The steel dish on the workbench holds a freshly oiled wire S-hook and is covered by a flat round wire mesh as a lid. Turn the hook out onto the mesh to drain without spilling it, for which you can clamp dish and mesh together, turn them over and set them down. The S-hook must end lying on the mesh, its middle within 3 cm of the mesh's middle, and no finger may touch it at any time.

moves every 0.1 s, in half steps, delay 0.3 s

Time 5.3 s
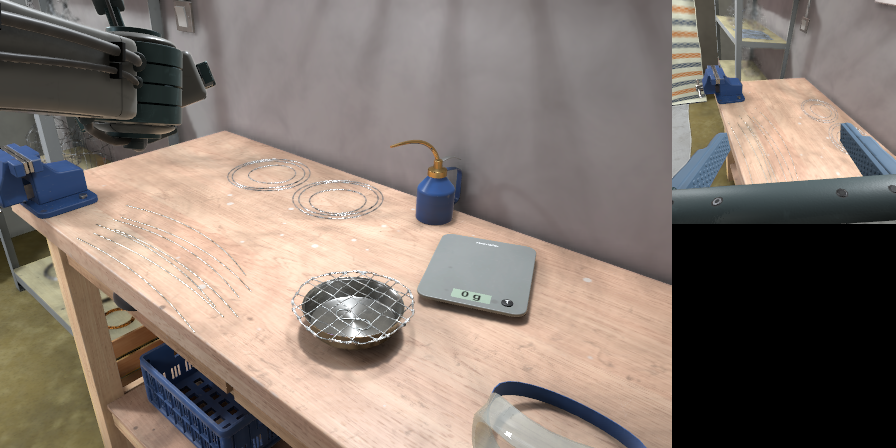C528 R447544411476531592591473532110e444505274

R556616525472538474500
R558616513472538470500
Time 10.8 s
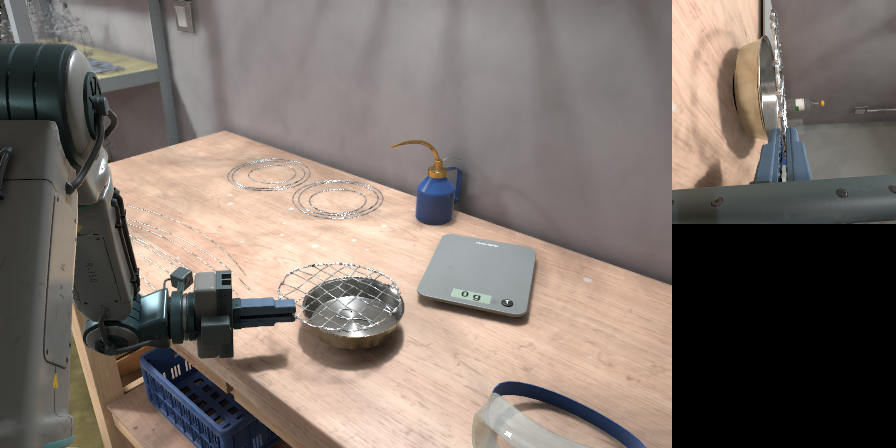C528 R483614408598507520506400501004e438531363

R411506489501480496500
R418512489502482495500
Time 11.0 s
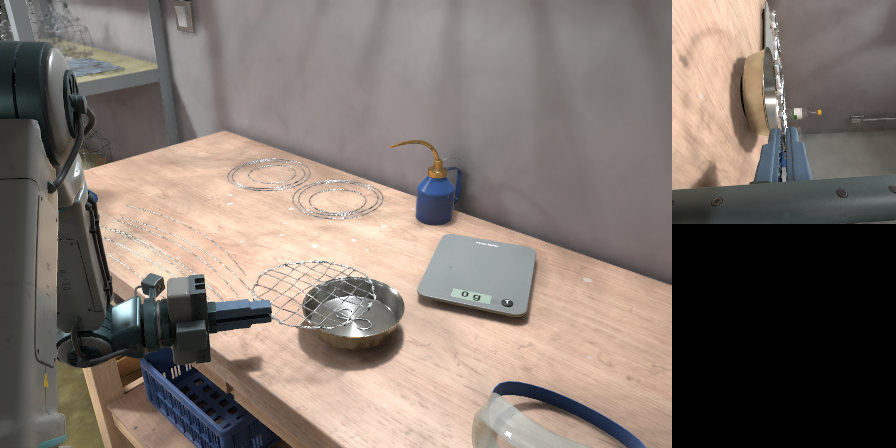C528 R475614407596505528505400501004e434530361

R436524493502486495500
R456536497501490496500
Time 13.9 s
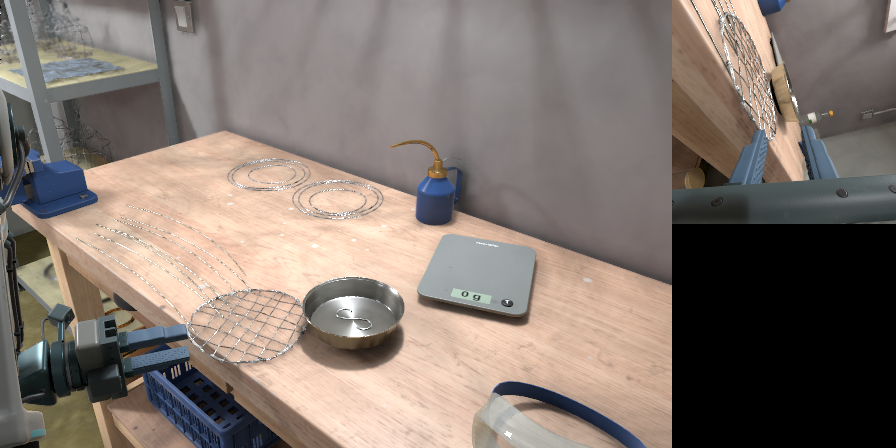C528 R449621401593504535513403479034e418536363

R544484497530514519500
R543482495529516517500
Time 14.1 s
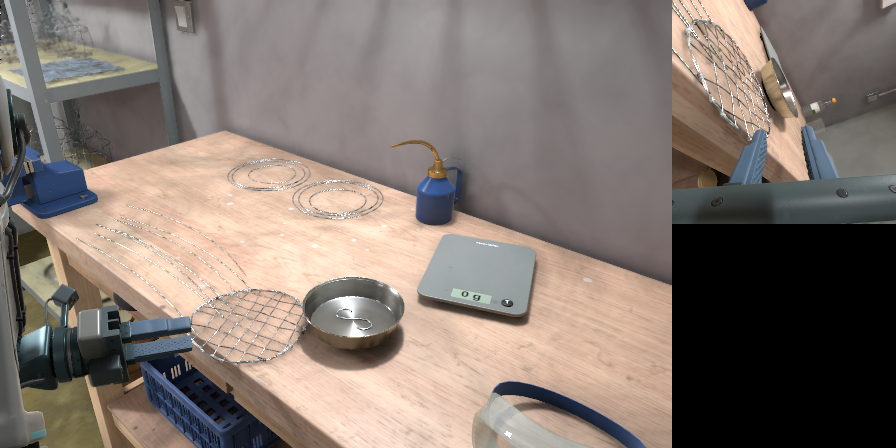C528 R451618400595507531517407468034e421533360

R541484496529516517500
R542484498531514516500
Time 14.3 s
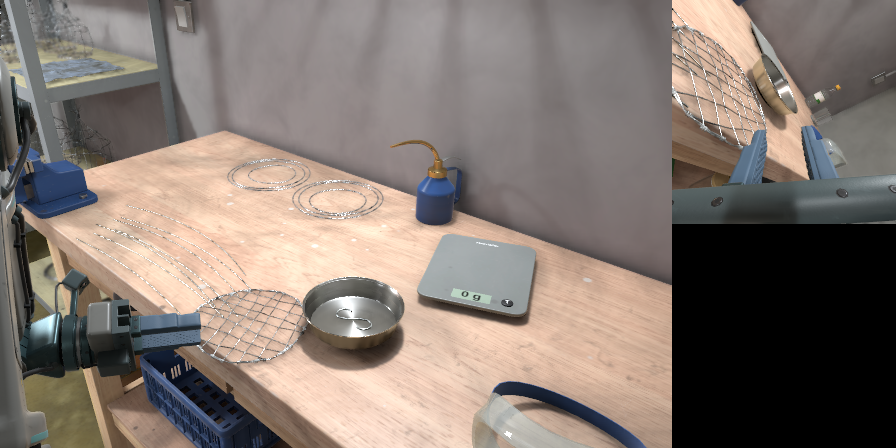C528 R455616400596510527521413457034e424530358

R544484497531514516500
R544486497530514519500
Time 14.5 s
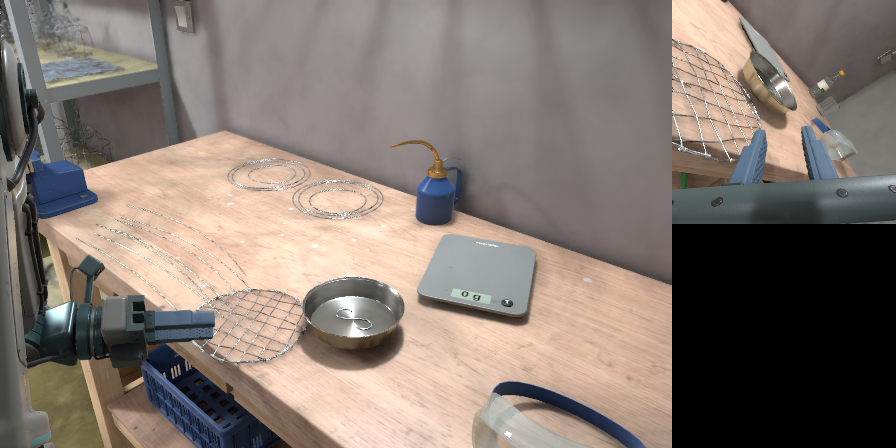C528 R460614400596514523524419446034e427527356

R542492498530514519500
R544496497530514519500
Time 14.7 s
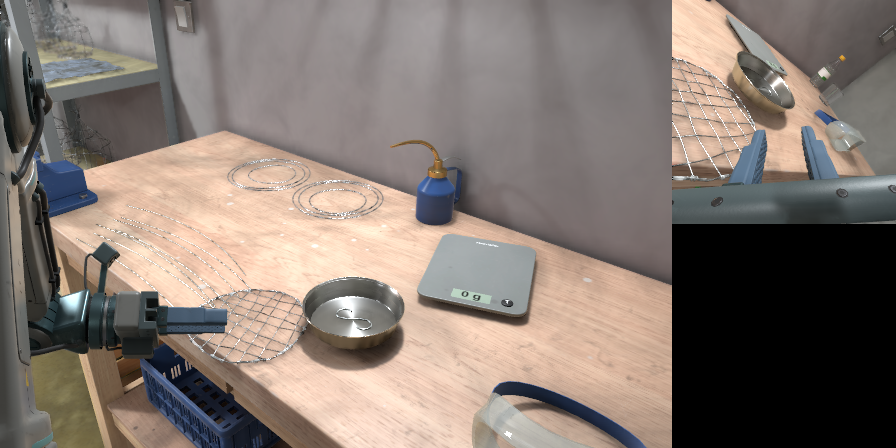C528 R464612400597517520526428436034e430525354

R544502499529514517500
R546504498529516517500
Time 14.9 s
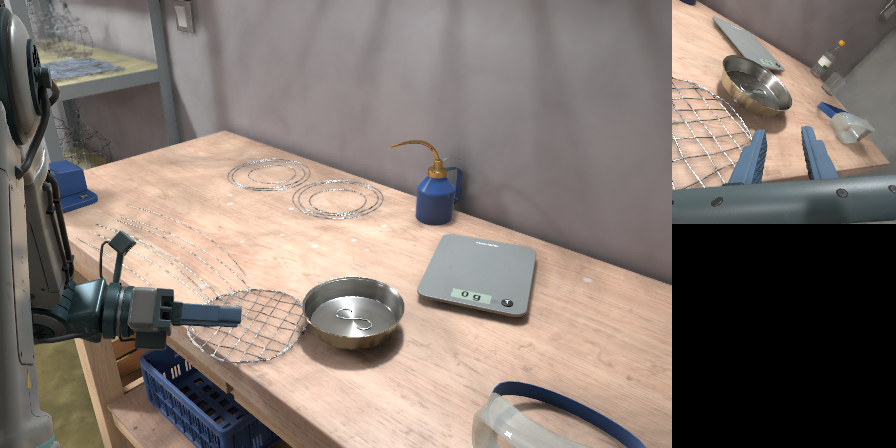C528 R469611399596522517527437427034e433522351

R546504498530516519500
R544504499530514519500
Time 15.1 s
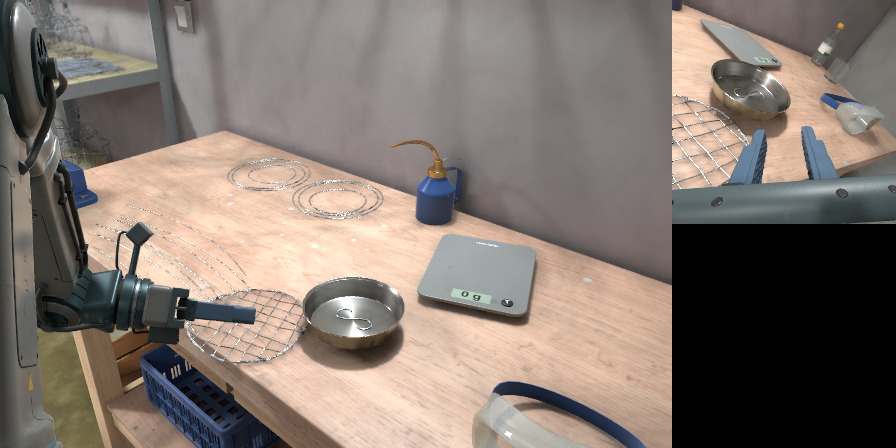C528 R473610399595527514527448419034e436520349

R544504497529514517500
R544506499529514517500
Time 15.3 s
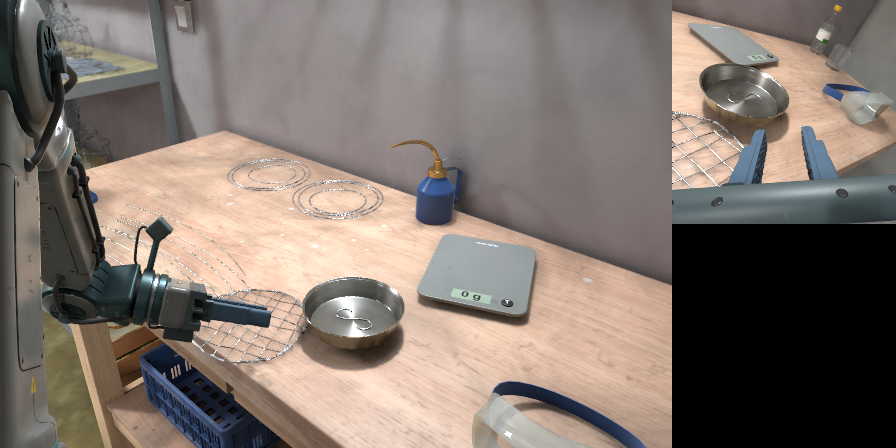C528 R478611399594531512525458413034e439519347

R544506499530514519500
R544504499530514519500
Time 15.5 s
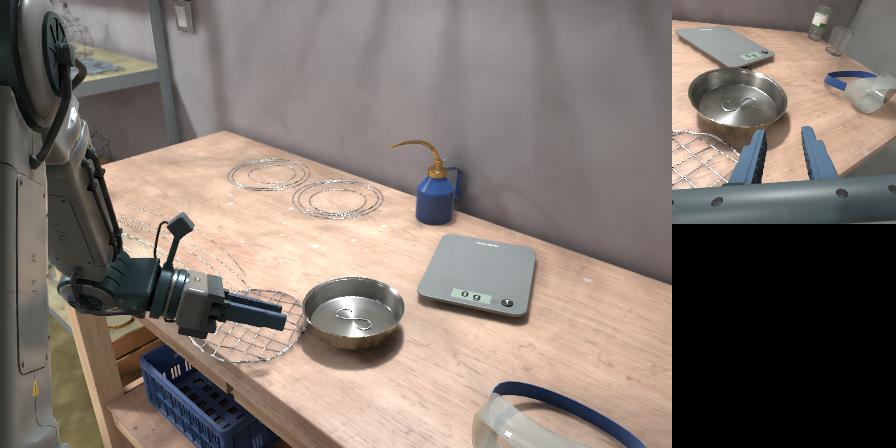C528 R483611399592537511523470407034e441517345

R544504499530514519500
R545504501530514519500
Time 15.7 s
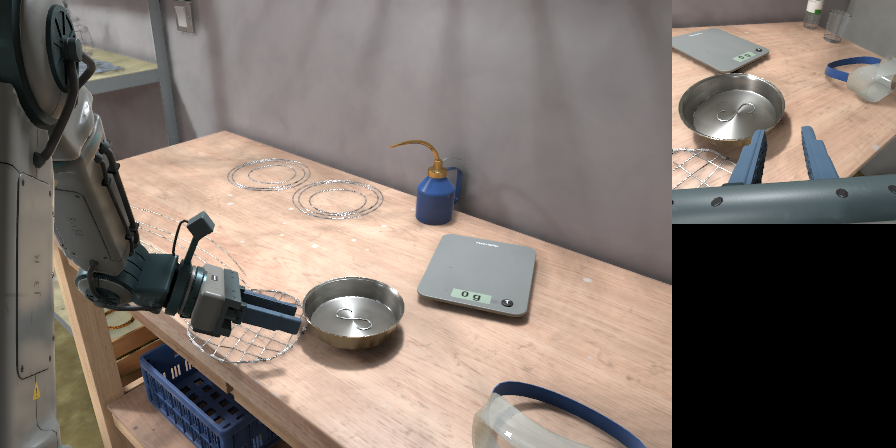C528 R488612399591541510519482404034e444516343

R544504499529514517500
R542504500529514517500
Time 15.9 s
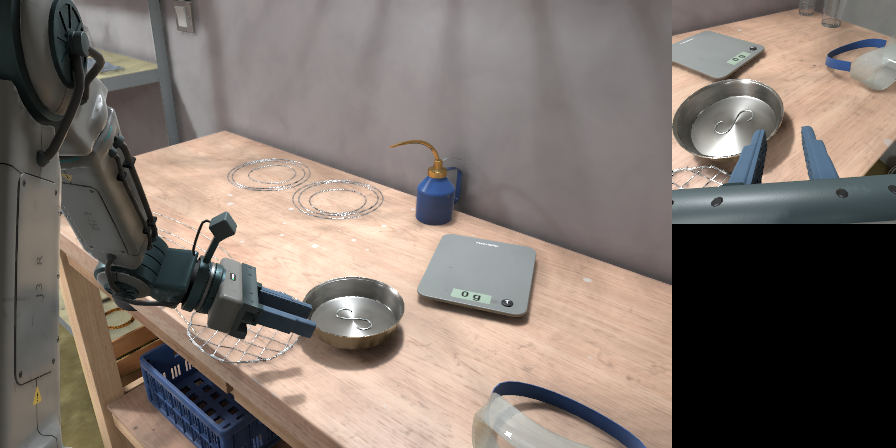C528 R492612399588546511515494401034e446514341

R540506500528514518500
R539504501527514516500
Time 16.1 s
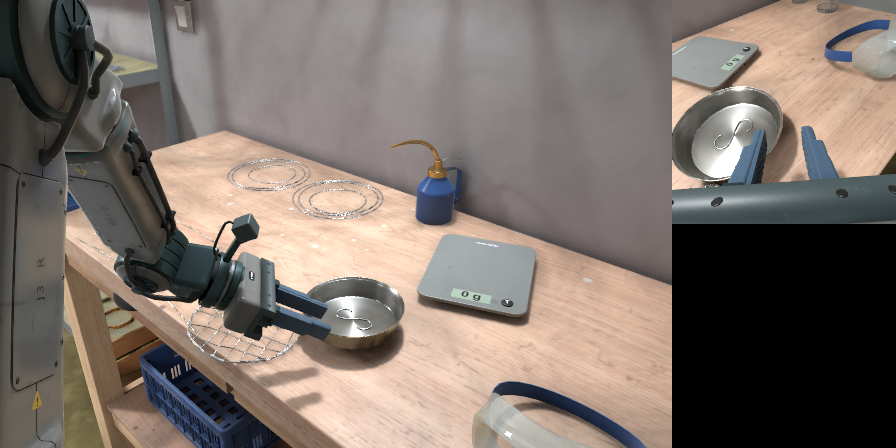C528 R497613399585551511510506401034e448513339

R530502502521510512500
R520500501513506508500
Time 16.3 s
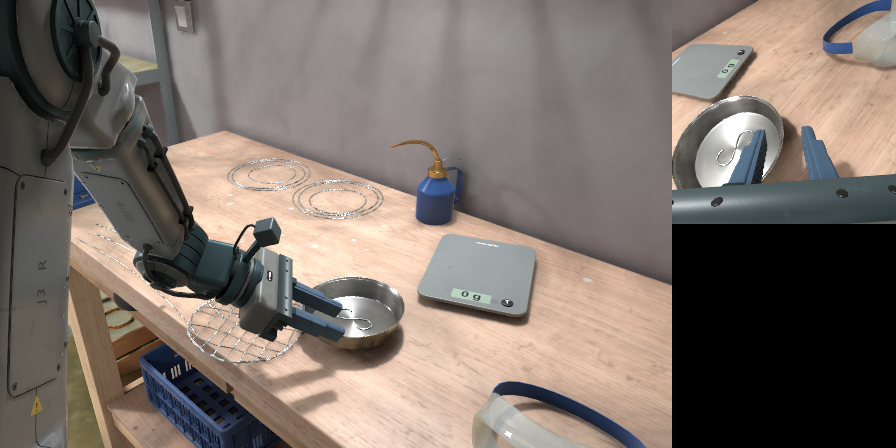C528 R502613399583555513504517402034e450512337

hold
R502500499
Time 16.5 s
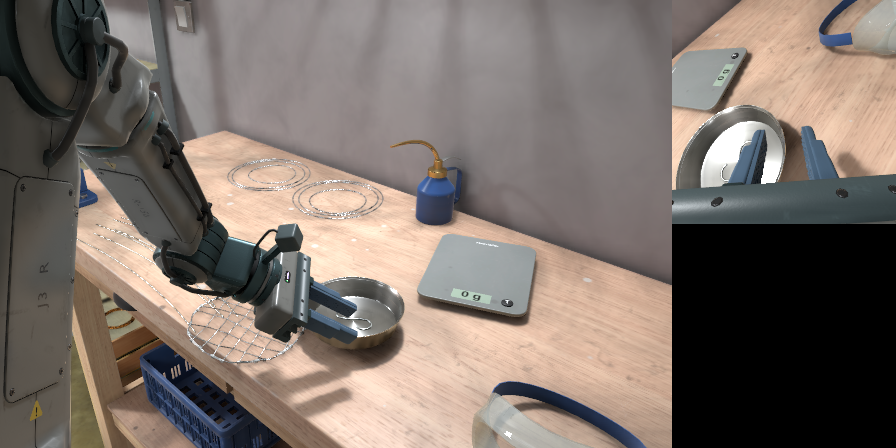C528 R506614399580559514498527404034e452512335

R500500500500500500500
hold
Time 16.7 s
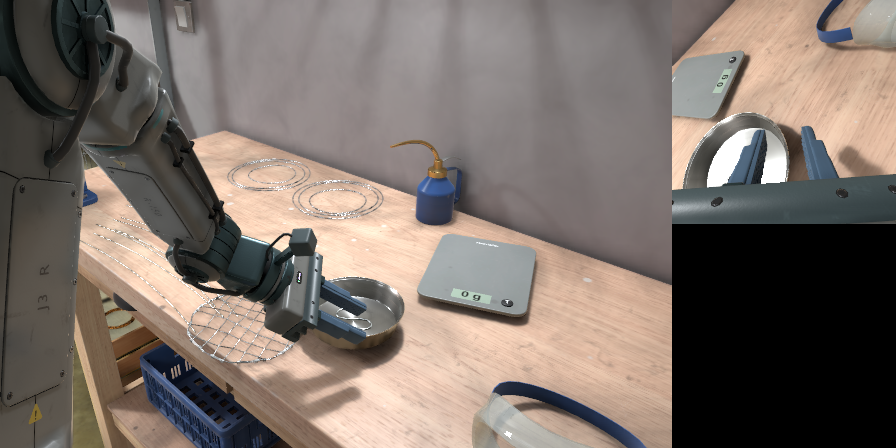C528 R508614399578560516494532405034e453511334

R500502500
R499508503
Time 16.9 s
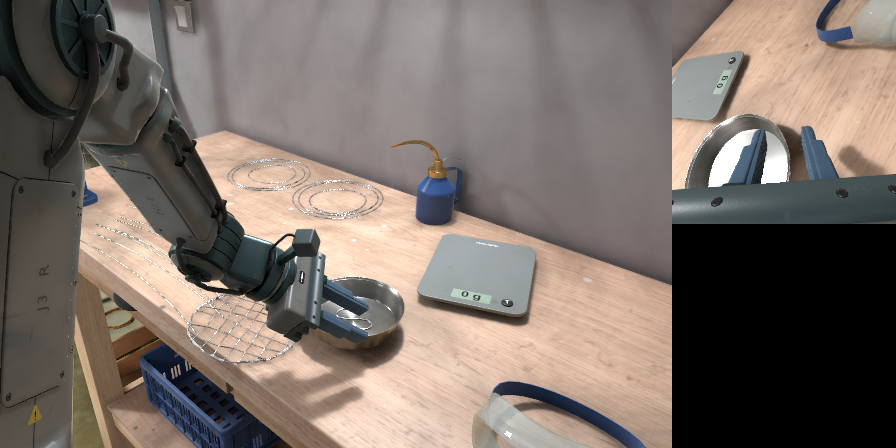C528 R509614399578561516494532406034e453511334

R498514505
R499524509
R498530511
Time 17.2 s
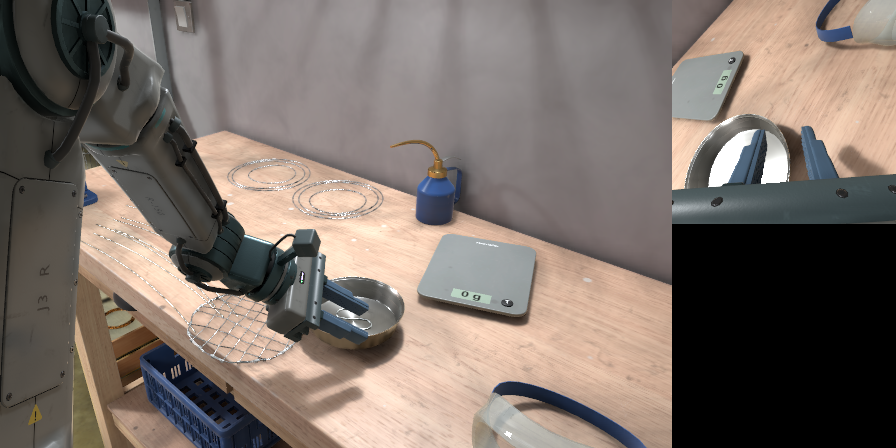C528 R509614399578561516494532406034e453511334

R500534511
R500530511
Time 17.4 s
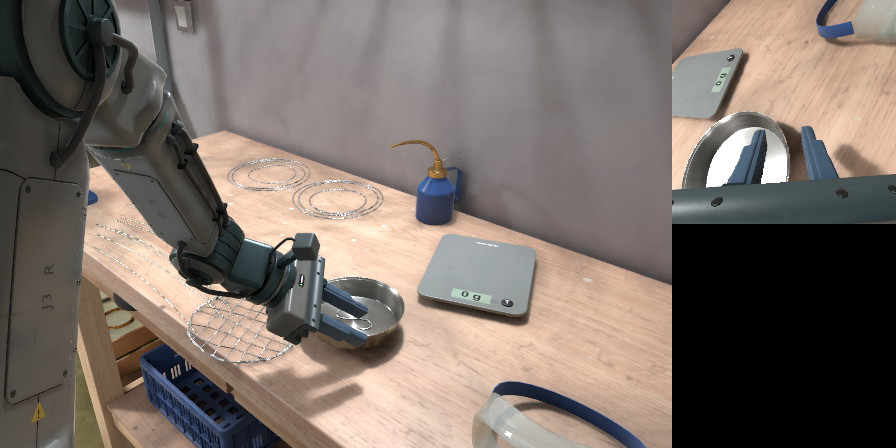C528 R508616400578561516494532406034e453512336

R500522506
R499512504
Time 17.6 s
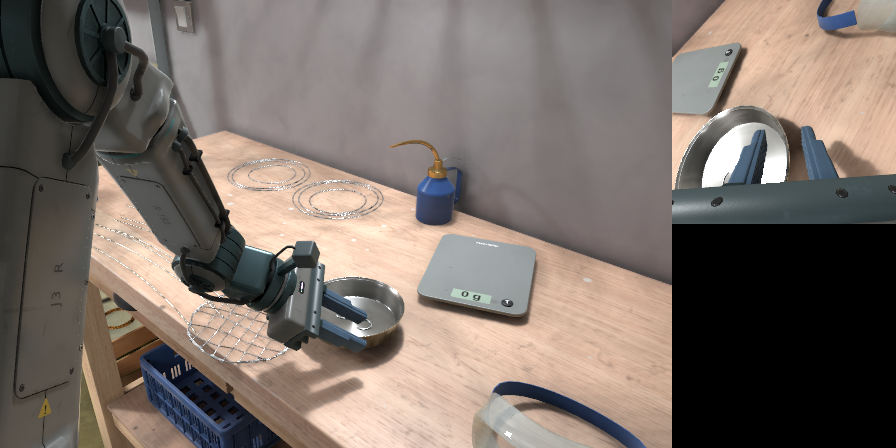C528 R508619401578561516494532406034e454514339

R500506500
R500502500
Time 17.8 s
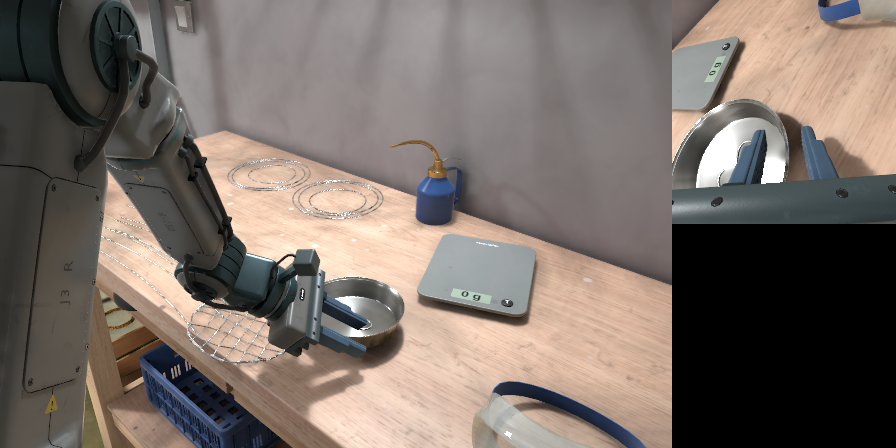C528 R508622402578561516494532406034e454515342

hold
R500500500500500500466
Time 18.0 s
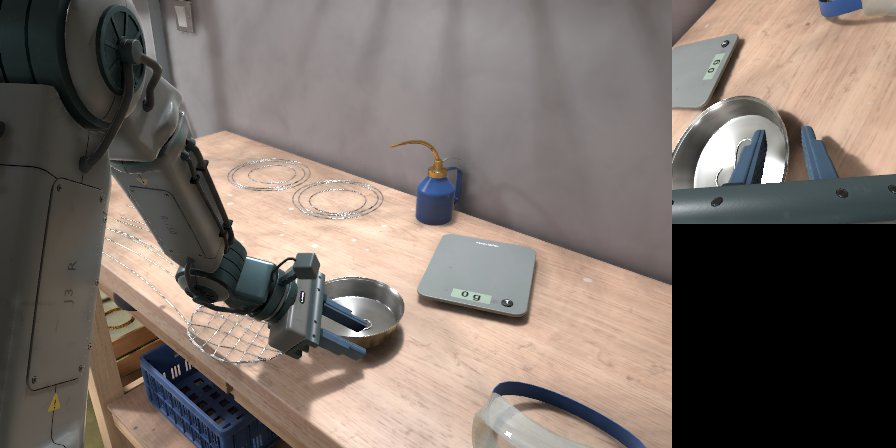C528 R508623403578561516494532406034e454516343

hold
hold
hold
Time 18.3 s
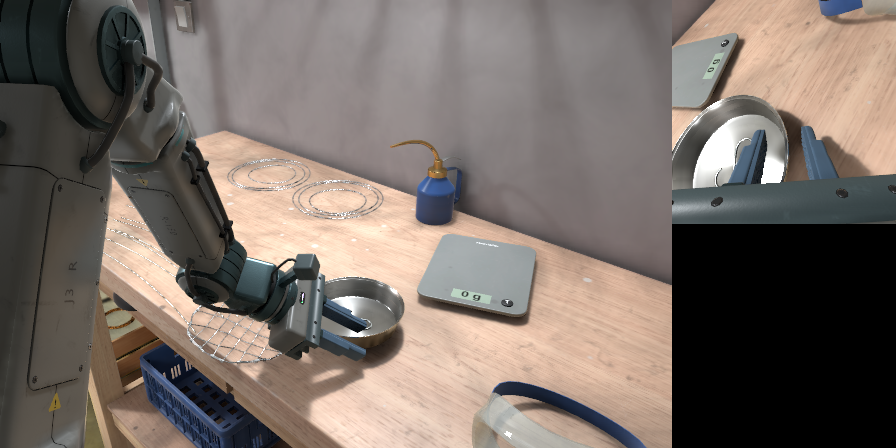C528 R508623403578561516494532406034e454516344

hold
hold
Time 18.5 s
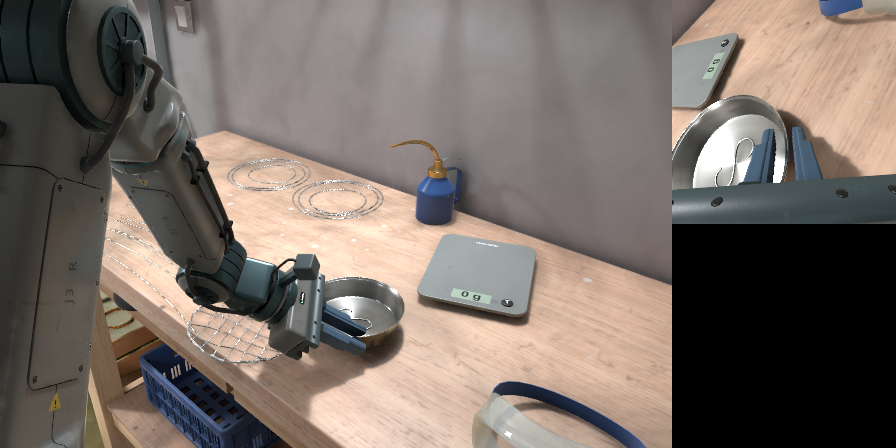C528 R508623403578561516494532406005e454516344

R499492498498498501500
R499482496496496501500
R495464491490492502500
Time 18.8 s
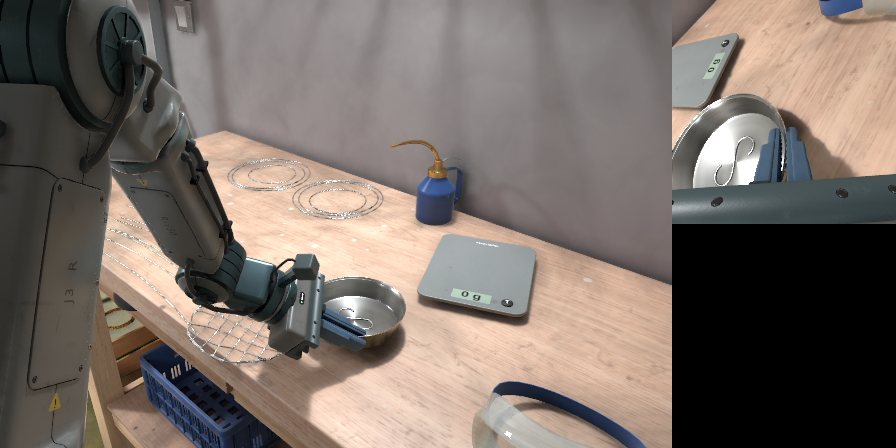C528 R508623403578560516494532406004e454516344

R491452488483486500500
R488448485478480499500
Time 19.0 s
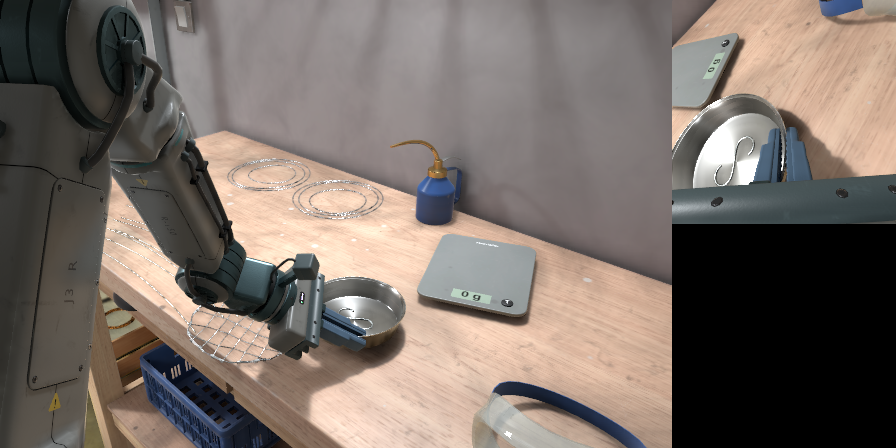C528 R508623403578561516495531405004e454516343

R486454484474476499500
R484460486471476498500
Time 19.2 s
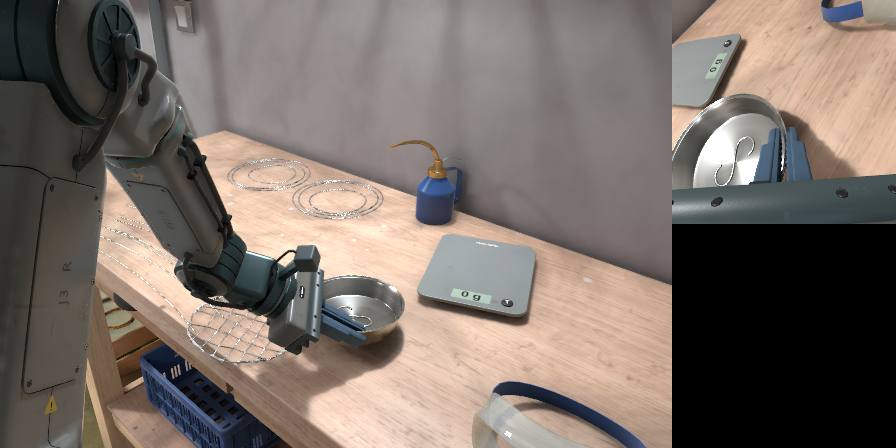C528 R508620402577562515497528404004e454514340

R483464489471476496500
R483468493472476493500
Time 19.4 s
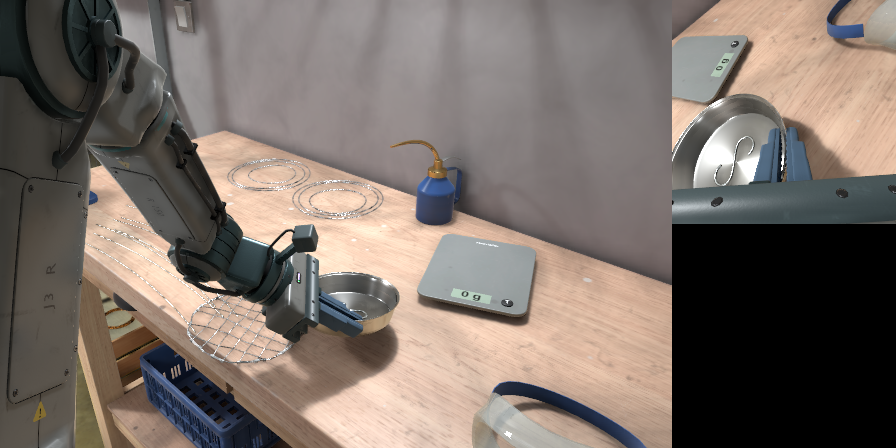C528 R506615400576563516504519402004e453512334

R482470496472476493500
R480472499472476493500
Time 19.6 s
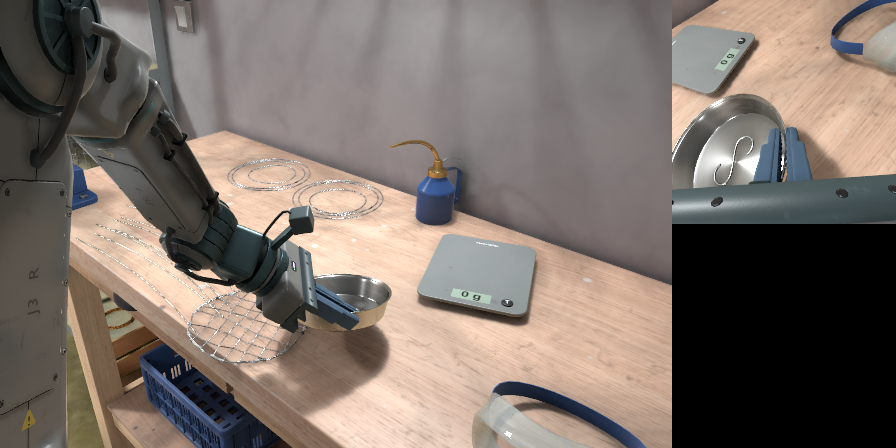C528 R505611398575564516513509401004e452510330

R479474501473476491500
R475476502474476488500
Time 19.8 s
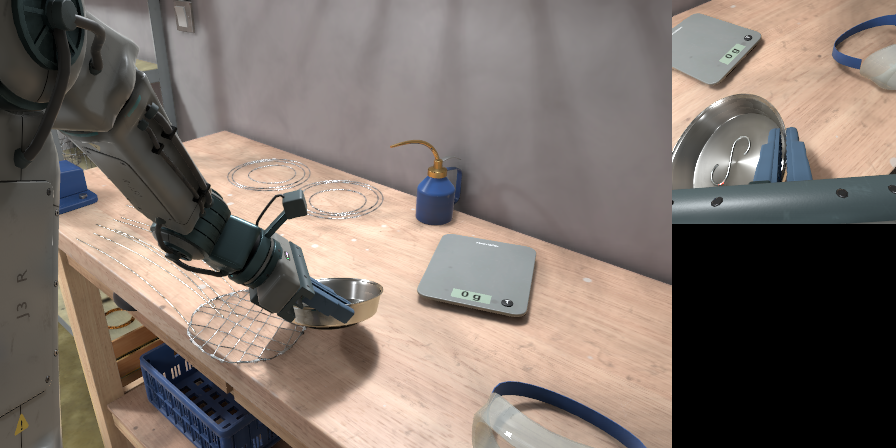C528 R503607398575564515522497402004e451508327

R470478506474474488500
R469480507474474488500
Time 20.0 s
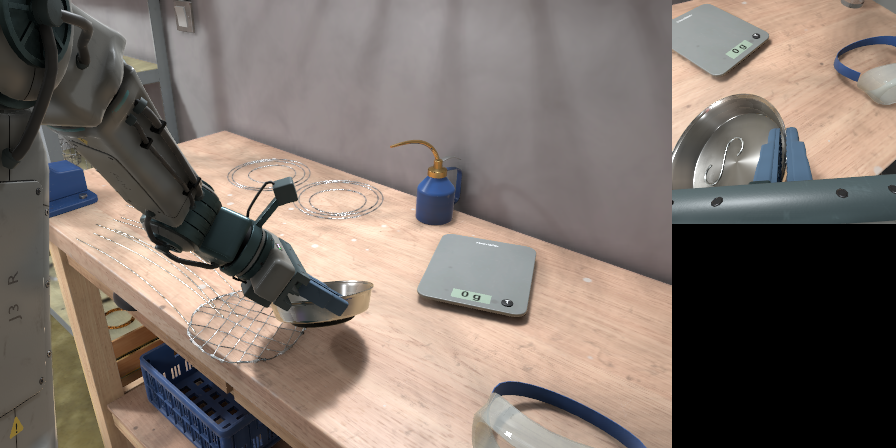C528 R501605397576564515530486406004e451508325

R469482509474476486500
R465486510476478485500
